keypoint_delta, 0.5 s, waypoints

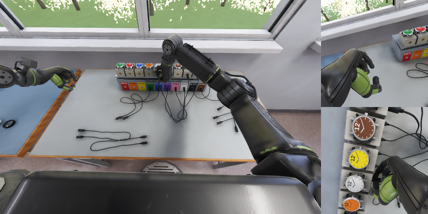R -18 414 503, -68 62 40, 57 79 -24, 1, tips 12 36 105, 18 58 108, 6 46 63, -10 43 55, -22 42 51. L -407 367 382, 41 90 14, 16 8 -98, 12, tips 17 -27 106, 17 -66 108, 6 -43 74, -10 -40 66, -22 -39 59. Base. Head 1 56. Camera 557, 0 83 56, 100 0 0

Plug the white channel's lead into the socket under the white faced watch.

R513492486485484499501504500t504490501i499509500m500498509r500497508l500499504 L500500500500500495499499504t499500500i500501500m500500500r500500500l500500500
